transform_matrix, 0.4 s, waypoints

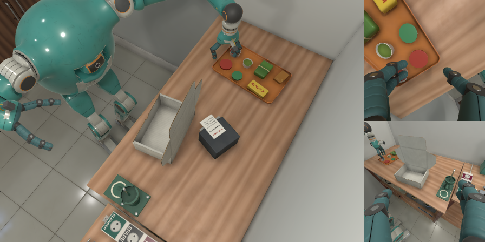R 363 -278 1126, 62 57 -54, 68 -74 0, 126, tips 0 -75 146, 12 74 147, -12 74 147. L 495 439 893, 0 0 -100, -56 -83 0, 70, tips 0 46 146, 12 -41 147, -12 -41 147. Base. Camera 908 -279 1904, -30 31 -90, 74 67 -1
right matrix: 0.396 0.676 0.621 0.363 0.359 -0.736 0.573 -0.278 0.845 -0.004 -0.535 1.126; gripper: 0.126; thumb: 0.000 -0.075 0.146; index: 0.012 0.074 0.147; middle: -0.012 0.074 0.147
left matrix: 0.829 -0.560 0.000 0.495 -0.560 -0.829 -0.001 0.439 0.000 0.001 -1.000 0.893; gripper: 0.070; thumb: 0.000 0.046 0.146; index: 0.012 -0.041 0.147; middle: -0.012 -0.041 0.147
base: 0.000 0.000 0.000

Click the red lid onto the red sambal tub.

right matrix: 0.400 0.677 0.618 0.362 0.359 -0.736 0.574 -0.278 0.843 -0.008 -0.537 1.125
left matrix: 0.829 -0.559 0.000 0.495 -0.559 -0.829 0.004 0.439 -0.002 -0.003 -1.000 0.883; gripper: 0.056; thumb: 0.000 0.042 0.146
base: -0.001 0.000 0.000
